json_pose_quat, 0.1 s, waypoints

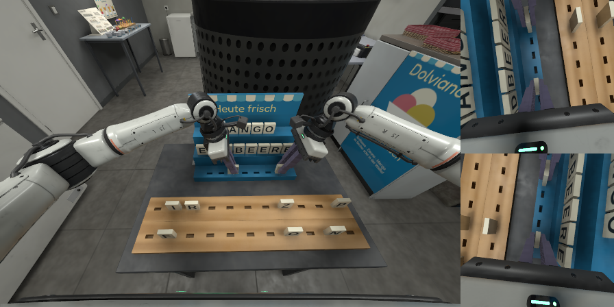R 482 -186 907, 0 31 -95, 100 1 0, 15. L 479 -12 907, 1 -31 -95, -100 -2 0, 11. Base. Head 0 48. Camera 148 0 1353, 67 0 -74, 0 -100 0
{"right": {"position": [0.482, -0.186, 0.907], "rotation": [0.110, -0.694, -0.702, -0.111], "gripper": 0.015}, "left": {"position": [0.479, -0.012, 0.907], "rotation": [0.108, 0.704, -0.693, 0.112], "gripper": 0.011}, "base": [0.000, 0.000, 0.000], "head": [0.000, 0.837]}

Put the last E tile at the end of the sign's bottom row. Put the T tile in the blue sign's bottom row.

{"right": {"rotation": [0.109, -0.693, -0.705, -0.107], "gripper": 0.029}, "left": {"position": [0.479, -0.011, 0.906], "rotation": [0.111, 0.702, -0.694, 0.114], "gripper": 0.031}, "head": [-0.014, 0.830]}
